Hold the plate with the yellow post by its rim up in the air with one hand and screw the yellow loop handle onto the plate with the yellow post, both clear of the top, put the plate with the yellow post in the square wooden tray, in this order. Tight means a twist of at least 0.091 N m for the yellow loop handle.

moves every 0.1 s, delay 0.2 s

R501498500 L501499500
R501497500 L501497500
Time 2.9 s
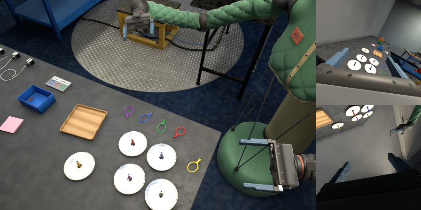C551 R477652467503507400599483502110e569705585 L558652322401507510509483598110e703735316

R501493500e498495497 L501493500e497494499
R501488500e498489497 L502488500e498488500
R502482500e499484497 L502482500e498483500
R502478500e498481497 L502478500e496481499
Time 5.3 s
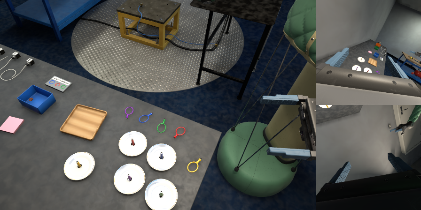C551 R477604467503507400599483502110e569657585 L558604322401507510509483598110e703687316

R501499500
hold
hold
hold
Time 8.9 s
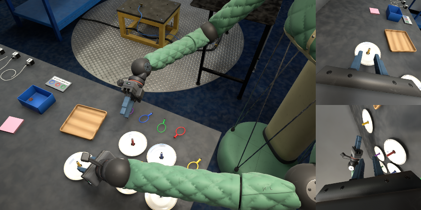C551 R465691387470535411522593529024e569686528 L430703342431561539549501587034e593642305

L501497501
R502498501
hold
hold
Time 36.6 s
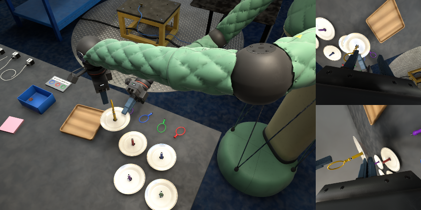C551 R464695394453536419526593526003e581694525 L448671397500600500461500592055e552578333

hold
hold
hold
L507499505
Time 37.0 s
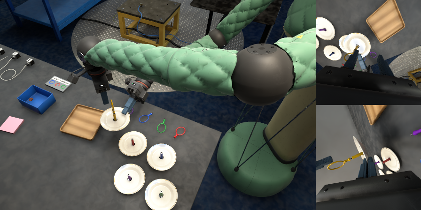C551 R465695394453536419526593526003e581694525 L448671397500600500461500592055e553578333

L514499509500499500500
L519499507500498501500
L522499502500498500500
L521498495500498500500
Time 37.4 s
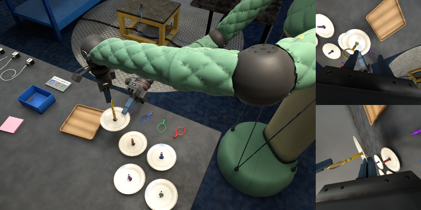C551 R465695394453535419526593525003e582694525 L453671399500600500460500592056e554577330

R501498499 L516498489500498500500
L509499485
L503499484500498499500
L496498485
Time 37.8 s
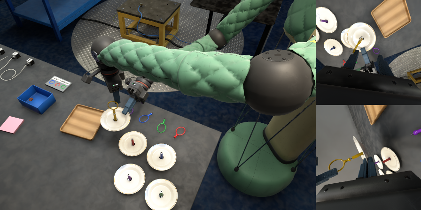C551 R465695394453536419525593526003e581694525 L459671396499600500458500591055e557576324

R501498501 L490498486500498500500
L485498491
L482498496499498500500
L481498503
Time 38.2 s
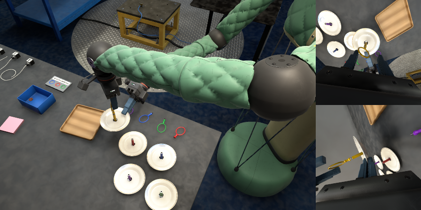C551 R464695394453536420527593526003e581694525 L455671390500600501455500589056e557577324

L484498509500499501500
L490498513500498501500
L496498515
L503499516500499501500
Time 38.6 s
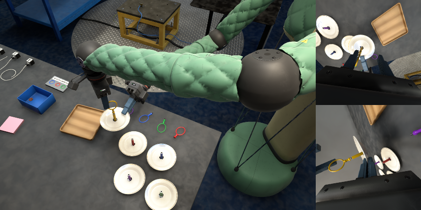C551 R464695394452535420527593525003e582694525 L448671392500600500453500588056e554579331

R502498499 L509499514500498500500
L516498510500498500500e498501505
R501498499 L520498507
L521498500500498500500
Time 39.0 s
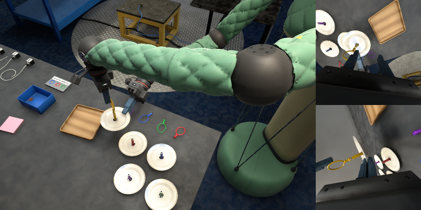C551 R465695394452535419526593525003e582694525 L451672398500600500451500587056e553577332

L520499493
L514499488500498500500
L508499484
L501499484501498500500
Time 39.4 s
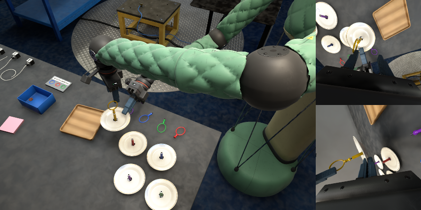C551 R465695394453536419525593526003e581693525 L458672397500600499449500586055e556575326

L494498484
R501498501 L488498487500498500500
L484498491
L482498498499499500500
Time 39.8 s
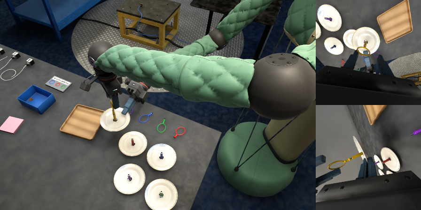C551 R464695394453536420526593526003e581693525 L456672390500600500446499584055e557576323

L482498504499498500500
L486498510500498500500
L491498514
L498498515500499501500
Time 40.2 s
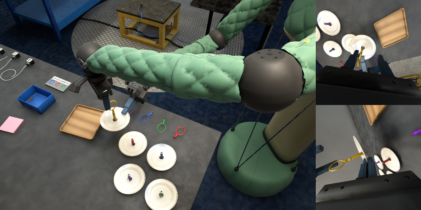C551 R464695394452536420527593525003e582693525 L448672391500600500444500583056e554578330

L505498516500498501500
R502498499 L512499514500498500500
L516499510500498500500
L520498505500498500500
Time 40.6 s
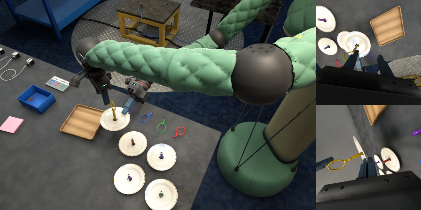C551 R465695394453535419526593525003e582693525 L449672397500600500442500582056e553578333

L521498498500498500500
L518499492500498500500
L513499487
L506499484500498500500
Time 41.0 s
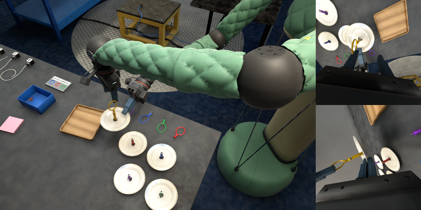C551 R465695394453535419526593526003e582693525 L456672397500600500440500580055e555576327

L500498484e499504501
L493498485500498500500
L487498487500498500500
R501497501 L483498492
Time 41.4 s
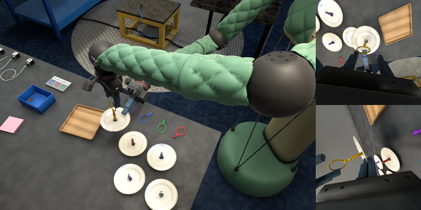C551 R465695394453536420526593526003e581694525 L456672391499600500438500579055e557575324

L481498498500499500500
L483498506500498500500
L487498511
L494498514499499501500
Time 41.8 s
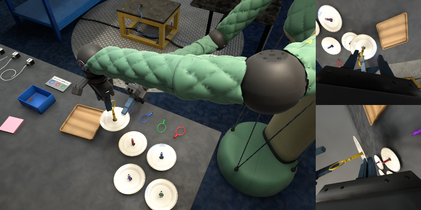C551 R464695394452536420527593526003e581694525 L448672389500600500436500577056e554578329

L500498516500498501500
L507498515
R502498499 L512499513500498500500
L517499509
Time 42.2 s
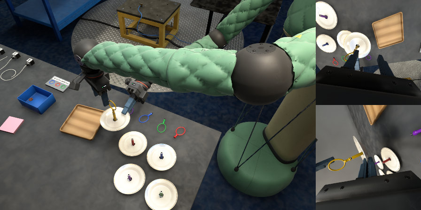C551 R465695394453535419526593526003e582694525 L447672395500600500434500576056e553578333

L521499505500498500500
L520498497
L517498491500498500500
L511498487
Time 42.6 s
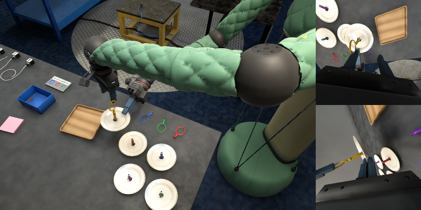C551 R465695394453535419526593526003e581694525 L454672398500600500433500574055e555576329

L504499484500498500500
L497499484
R501498501 L492499484500498500500
L486498487
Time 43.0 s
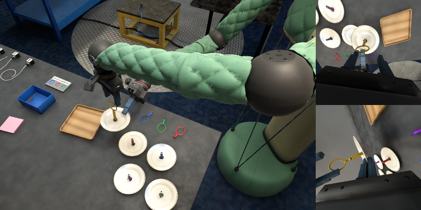C551 R465695394453536420526593526003e581694525 L456672392500600500431500572055e557576324

L482498492500499500500
L482498501500498500500
L484498507
L489498512500498500500
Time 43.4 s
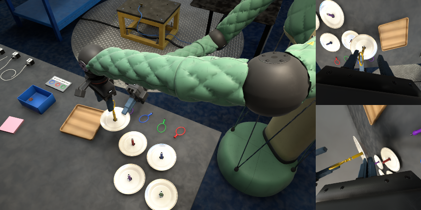C551 R465695394452536420526593526003e582694525 L449672388500600500429500570056e555578328

L495498514
L502498516500499501500
L508498515500498501500
R501498499 L515498513500498500500e496503508
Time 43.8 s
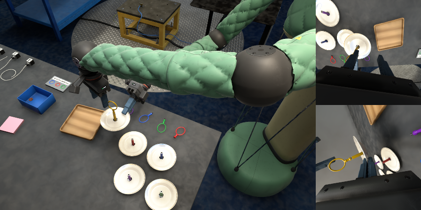C551 R465695394453535419526593526003e582694525 L446672394500600500427500568055e553579333

R501498498e492495497 L520499509500498500500e499500503
L521499503
L518497495500498500500
L515499490
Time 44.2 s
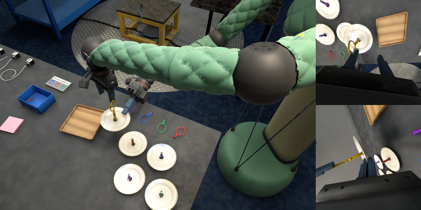C551 R465694394453535419526593526003e581693526 L452672398499600500425500567055e554575330

L509498486500498500500
L503499483
R501498501 L497499483500498499500
L490499485
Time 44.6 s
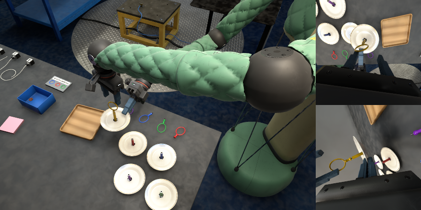C551 R465695394453536419526593526003e581693525 L456672392499600500424500565055e557575325

L484498487500499500500
L482498494500498501500
L483498501
L490497503
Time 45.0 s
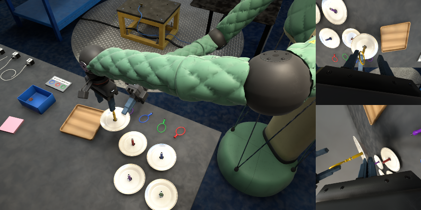C551 R465695394453536420526593526003e581694525 L450672387500600500422500562056e556577327

hold
L501498500
R502498499
R501498499
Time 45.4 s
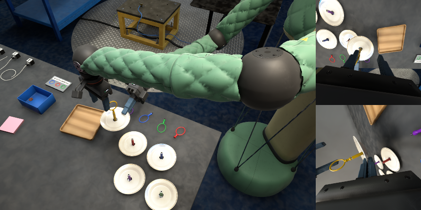C551 R465695394453536419526593526003e581694526 L447672387500600500422500562056e554577329

hold
hold
L501499501
hold
hold
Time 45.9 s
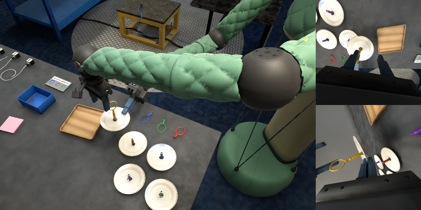C551 R464695394452536420526593526003e581694525 L447672387500600500422500562056e554578329

L501498500
hold
L500498502500499500500
L497498506
L497499508500499500500
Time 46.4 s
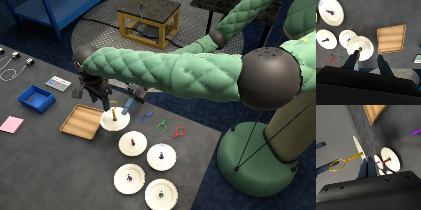C551 R464695394452535420526593525003e581694525 L446672388500600500421500562056e554578330

L499499505
hold
hold
L502498499
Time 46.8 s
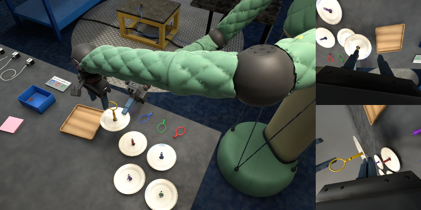C551 R465695394453536419526593526003e581694525 L445672390500600500421500561055e553578332

hold
hold
L501498499
hold
hold
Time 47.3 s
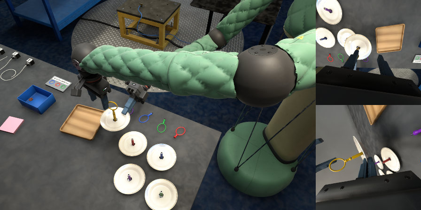C551 R465695394453536419526593526003e581693525 L445672390500600500421500561055e553578332

hold
L501498504500499500500
L500497510500498500500
L504498514500498500500
L509498516
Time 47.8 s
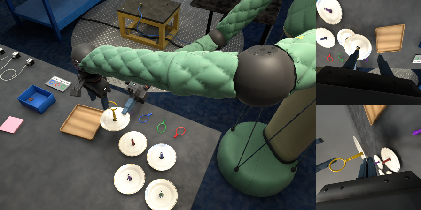C551 R465695394453535419526593526003e581694526 L445672390500600500420500560055e552578333

L516498514500498500500
L520498509
L520498501500498500500
L518498494500498500500
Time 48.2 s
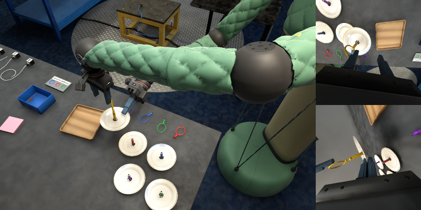C551 R465695394453535419526593525003e581694526 L449672397500600500419500558055e553577332

L513499489500498500500
L507499485
L500498482500498500500
L495498483
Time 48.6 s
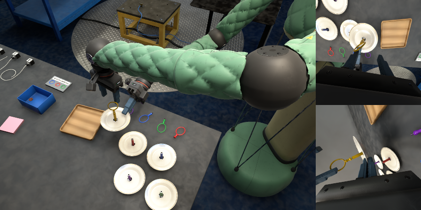C551 R465695394453536419525593526003e581693526 L455672394500600500417500556055e556575326

L488498485500498500500
L483498489
L481498496500498500500
L483498504
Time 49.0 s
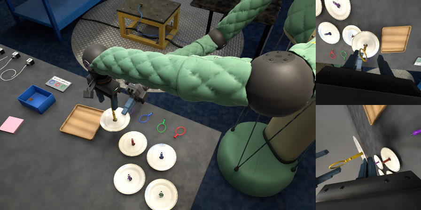C551 R464695394453536420526593526003e581694525 L451672387500600500416500554056e556577326

L488498510500499500500
L494499513500498500500
L501499516
L507498517500498501500
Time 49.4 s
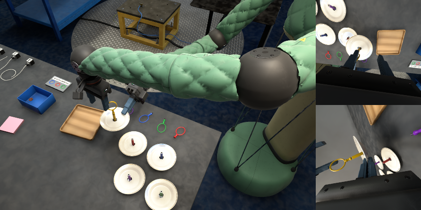C551 R464695394452535420526593525003e581694525 L445672388501600500414500552055e553579333

L513498516e495503510
L518499512500498500500e498500505
L520498505500498500500e502502497
L519497497500498500500e502502494
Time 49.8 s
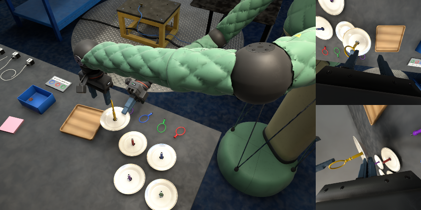C551 R465695394452535419526593525003e581694526 L448672395500600500413500550055e553576333

L515499490e503505493
L510499487500498500500
L503499483
L498499482500498499500
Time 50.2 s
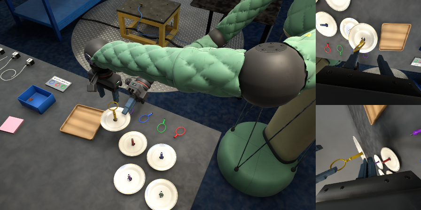C551 R465695394453536419526593526003e581694526 L454672394500600500412500547055e556574327

L491498483
L486498485500499500500
R502498501 L483498492500498501500
L483498501
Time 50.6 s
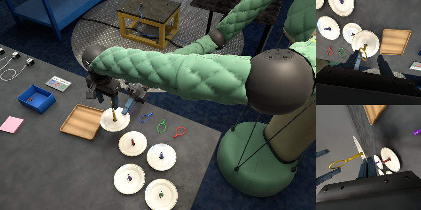C551 R464695394453536420526593526003e581694525 L452672386500600500411500545056e556576326

L486498508500499500500
L491498512500498500500
L497498516
L503498518499498501500
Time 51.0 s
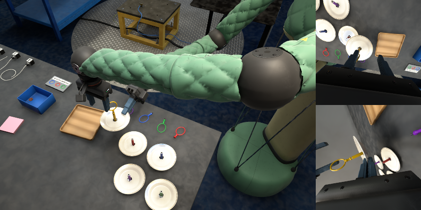C551 R465695394453536420526593526003e581694525 L445672387500600500410500543055e553578332

L510498517
L516498515500498500500
L519498508
R501498499 L520499500501498500500
